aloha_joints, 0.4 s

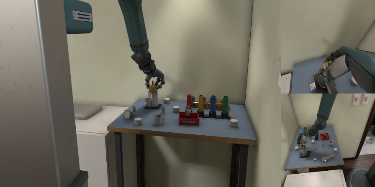R joints 18 78 82 -27 43, 697 -167 959, 39 31 -87, 63 -78 1, 25, tips 23 27 124, 22 64 125, 4 71 125. Torso joints 937. Base. Camera -523 -373 1231, 95 21 -24, 21 -98 -3
[0.311, 1.367, 1.425, -0.463, 0.755, 0.26, 0.023, 0.027, 0.124, 0.022, 0.064, 0.125, 0.004, 0.071, 0.125, 0.937, 0.000, 0.000, 0.000]

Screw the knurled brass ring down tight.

[0.315, 1.361, 1.439, -0.463, 0.757, 0.36, 0.024, 0.021, 0.124, 0.022, 0.070, 0.126, 0.004, 0.076, 0.125, 0.937, 0.000, 0.000, -0.004]
